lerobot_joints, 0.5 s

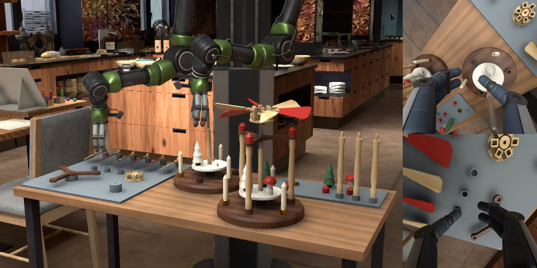R joints 57 0 85 -31 -103 -61, 228 -541 98, 7 0 -100, 100 3 7, 29, tips 0 -24 146, 12 22 147, -12 22 146. L joints -49 21 79 28 -106 65, 407 -194 218, 24 -6 -97, -95 -23 -22, 31, tips 0 25 145, 12 -24 146, -12 -24 146. Torso joints 835. Base. Camera 2119 -200 539, -98 1 -21, 1 100 -1
{"right_j1.pos": 57.5, "right_j2.pos": -0.1, "right_j3.pos": 85.1, "right_j4.pos": -31.3, "right_j5.pos": -103.1, "right_j6.pos": -61.5, "right_grip.pos": 23, "right_thumb_x.pos": 0.0, "right_thumb_y.pos": -23.8, "right_thumb_z.pos": 145.7, "right_index_x.pos": 11.5, "right_index_y.pos": 22.4, "right_index_z.pos": 146.8, "right_middle_x.pos": -11.5, "right_middle_y.pos": 22.4, "right_middle_z.pos": 146.5, "left_j1.pos": -48.5, "left_j2.pos": 20.7, "left_j3.pos": 78.6, "left_j4.pos": 27.8, "left_j5.pos": -106.4, "left_j6.pos": 65.3, "left_grip.pos": 25, "left_thumb_x.pos": 0.0, "left_thumb_y.pos": 24.7, "left_thumb_z.pos": 145.1, "left_index_x.pos": 11.5, "left_index_y.pos": -23.7, "left_index_z.pos": 146.0, "left_middle_x.pos": -11.5, "left_middle_y.pos": -23.6, "left_middle_z.pos": 146.2, "t1.pos": 835.1, "forward.pos": 0.0, "left.pos": 0.0, "turn_left.pos": 0.0}

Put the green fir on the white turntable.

{"right_j1.pos": 57.5, "right_j2.pos": 0.0, "right_j3.pos": 85.0, "right_j4.pos": -31.3, "right_j5.pos": -103.1, "right_j6.pos": -61.6, "right_grip.pos": 23, "right_thumb_x.pos": 0.0, "right_thumb_y.pos": -24.0, "right_thumb_z.pos": 146.0, "right_index_x.pos": 11.5, "right_index_y.pos": 22.3, "right_index_z.pos": 146.8, "right_middle_x.pos": -11.5, "right_middle_y.pos": 22.5, "right_middle_z.pos": 146.4, "left_j1.pos": -36.8, "left_j2.pos": 4.1, "left_j3.pos": 100.1, "left_j4.pos": 12.3, "left_j5.pos": -106.6, "left_j6.pos": 28.6, "left_grip.pos": 25, "left_thumb_x.pos": 0.0, "left_thumb_y.pos": 24.6, "left_thumb_z.pos": 144.7, "left_index_x.pos": 11.5, "left_index_y.pos": -23.8, "left_index_z.pos": 145.9, "left_middle_x.pos": -11.5, "left_middle_y.pos": -23.7, "left_middle_z.pos": 146.2, "t1.pos": 835.0, "forward.pos": 0.0, "left.pos": 0.1, "turn_left.pos": 0.0}
